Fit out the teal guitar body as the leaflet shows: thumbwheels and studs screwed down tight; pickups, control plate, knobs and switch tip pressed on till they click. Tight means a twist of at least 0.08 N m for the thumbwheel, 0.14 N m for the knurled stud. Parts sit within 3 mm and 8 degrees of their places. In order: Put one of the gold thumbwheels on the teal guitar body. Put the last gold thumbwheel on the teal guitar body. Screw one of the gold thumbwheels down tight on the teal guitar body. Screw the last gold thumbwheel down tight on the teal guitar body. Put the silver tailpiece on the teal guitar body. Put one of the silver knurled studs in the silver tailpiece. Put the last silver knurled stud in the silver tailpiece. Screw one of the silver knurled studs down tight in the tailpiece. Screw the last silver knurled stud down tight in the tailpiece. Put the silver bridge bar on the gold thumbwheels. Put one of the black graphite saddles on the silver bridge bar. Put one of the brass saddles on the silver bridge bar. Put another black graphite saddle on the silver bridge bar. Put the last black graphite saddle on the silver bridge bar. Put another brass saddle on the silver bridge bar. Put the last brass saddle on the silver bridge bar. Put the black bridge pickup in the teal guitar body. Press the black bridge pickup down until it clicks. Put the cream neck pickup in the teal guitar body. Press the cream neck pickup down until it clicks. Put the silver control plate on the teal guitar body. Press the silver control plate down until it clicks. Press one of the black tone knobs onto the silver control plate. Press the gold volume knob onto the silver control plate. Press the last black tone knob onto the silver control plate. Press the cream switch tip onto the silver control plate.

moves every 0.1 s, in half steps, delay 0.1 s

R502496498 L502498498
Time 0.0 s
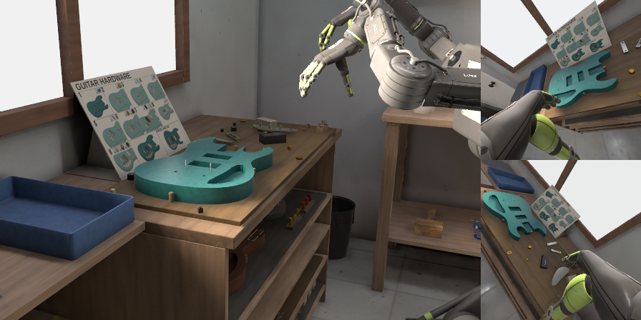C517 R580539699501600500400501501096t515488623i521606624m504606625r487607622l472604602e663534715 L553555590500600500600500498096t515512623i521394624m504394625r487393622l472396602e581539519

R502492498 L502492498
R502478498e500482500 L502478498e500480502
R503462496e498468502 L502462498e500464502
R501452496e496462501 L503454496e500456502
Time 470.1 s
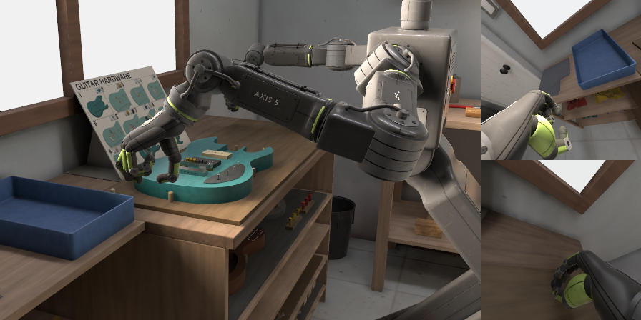C517 R493594730500600501436499577012t515533624i524560625m506559625r490540558l479541553e582543687 L459575466499600501600501498011t517472606i517435608m507456574r490460566l479461559e552549439

R502480377498482500500
R501492371498480500500e529498510
R501500369498480500500r499502499e517496506
R501500369498480500500
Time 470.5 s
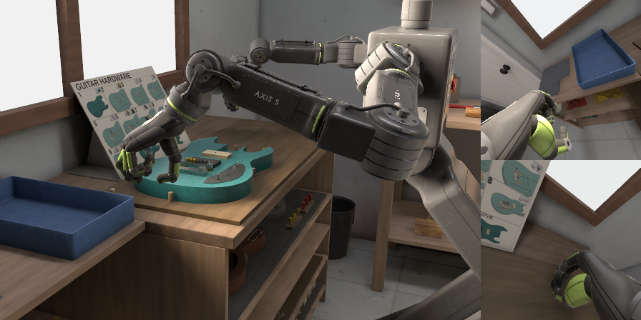C517 R493591703500600500426499568012t515533624i524560625m506559625r490541556l478541551e588542690 L459575466499600501600501498011t517472606i517435608m507456574r490460566l479461559e552549439

R501502367498480500500
R501498367498478502500
R501500369500478500500e477502491
R501500369500480500500e469500488
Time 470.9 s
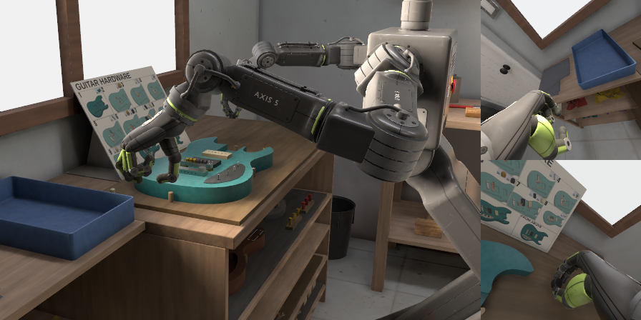C517 R493592675499600500417499555012t515533624i524560625m506559625r490542556l478541551e586543689 L459575466499600501600501498011t517472606i517435608m507456574r490460566l479461559e552549439

R501498371500480500500e460502483
R503500371498480500500e454506478
R501498371498480500500e445504471
R503498371500480500500
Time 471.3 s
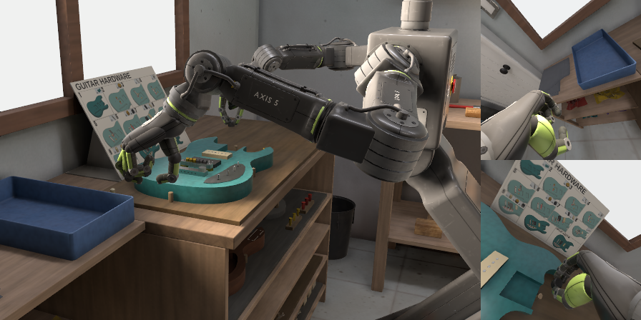C517 R492591646499600500409499542012t515533624i524560625m506559625r490542556l478541551e576544684 L459575466499600501600501498011t517472606i517435608m507456574r490460566l479461559e552549439

R503498371500480500500
R503500371500480500500
R501498371500480500500e433506445
R501498371500480502500e432502437
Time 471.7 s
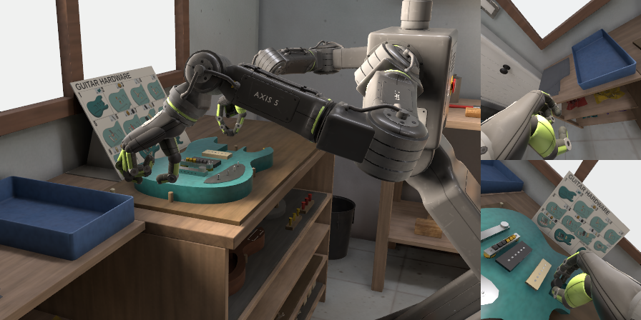C517 R492591618499600500404499528012t515533624i524560625m506559625r490542556l478541551e562546674 L459575466499600501600501498011t517472606i517435608m507456574r490460566l479461559e552549439

R501498371500480502500e433502429
R503500371500480500500e437502425
R503504373500480500500
R503514381500480500500
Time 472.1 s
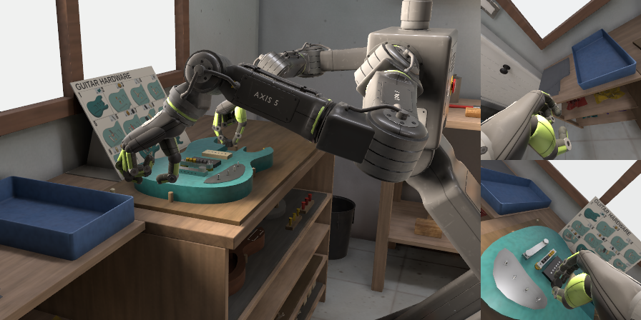C517 R492592590498600500401498514012t515533624i524560625m506559625r490542556l478541551e548546658 L459575466499600501600501498011t517472606i517435608m507456574r490460566l479461559e552549439

R504526410498486502500
R503532446498492502500
R503528476
R503520494500498500500
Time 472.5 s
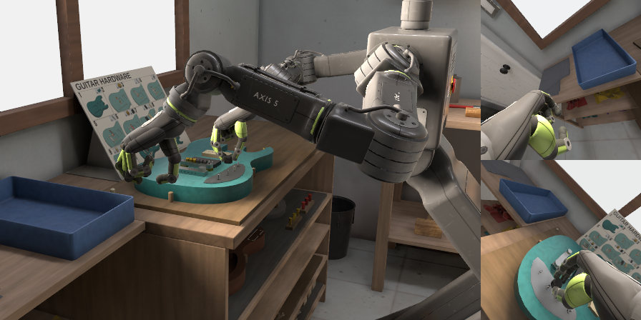C517 R492598576498600499400498506012t515533624i524560625m506559625r490542556l478541551e543551648 L459575466499600501600501498011t517472606i517435608m507456574r490460566l479461559e552549439

hold
hold
hold
hold
hold
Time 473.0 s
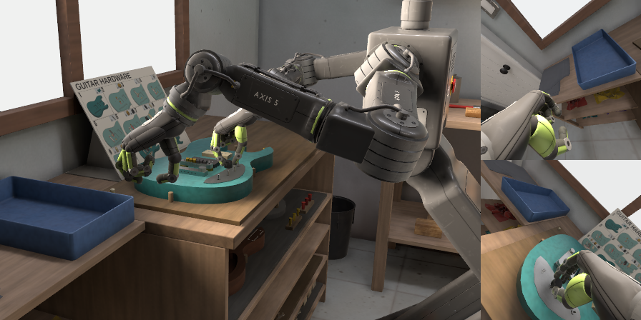C517 R492599576498600500400498506012t515533624i524560625m506559625r490542556l478541551e543551648 L459575466499600501600501498011t517472606i517435608m507456574r490460566l479461559e552549439

R504498503i497487495m500491496
hold
hold
R502498502
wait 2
R502500500
